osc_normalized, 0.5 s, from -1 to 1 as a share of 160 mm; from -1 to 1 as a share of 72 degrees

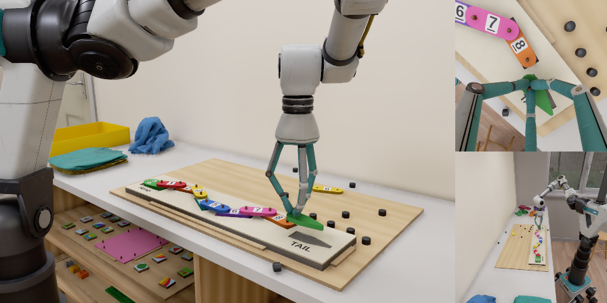R 207 -498 78, -1 0 -100, -24 -97 0, 1, tips 0 -9 199, 4 2 199, -7 3 199. Base. Camera -555 -499 409, 95 17 -26, 17 -98 -2

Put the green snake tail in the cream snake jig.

[-0.051, -0.024, -0.052, 0.002, -0.002, 0.066, 1.00, 0.000, 0.000, 0.000, 0.000, 0.000, 0.000, 0.000, 0.000, 0.000, 0.000, 0.000, 0.000]
